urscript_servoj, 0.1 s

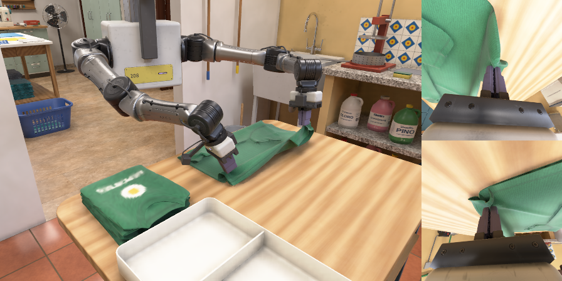R joints 75 -5 -57 32 73 -78 117, 704 42 43, 6 42 -90, -100 -3 -8, 2. L joints 82 50 -78 77 82 -84 -42, 640 376 105, 18 -6 -98, 91 38 14, 2. Torso joints 240. Base. Camera 1373 -365 482, -81 42 -42, 45 89 1
servoj([1.3041, -0.0838, -0.9901, 0.5576, 1.2695, -1.3664, 2.0369]) # right
rq_move(250) # right
servoj([1.4349, 0.8700, -1.3531, 1.3390, 1.4357, -1.4706, -0.7343]) # left
rq_move(251) # left
set_torso([0.240])
set_base([0.000, 0.000, 0.0000])

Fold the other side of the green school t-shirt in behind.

servoj([1.2986, -0.0736, -0.9912, 0.5822, 1.2680, -1.3704, 2.0289]) # right
rq_move(255) # right
servoj([1.4343, 0.8803, -1.3511, 1.3638, 1.4342, -1.4743, -0.7229]) # left
rq_move(255) # left
set_base([0.000, 0.000, 0.0002])
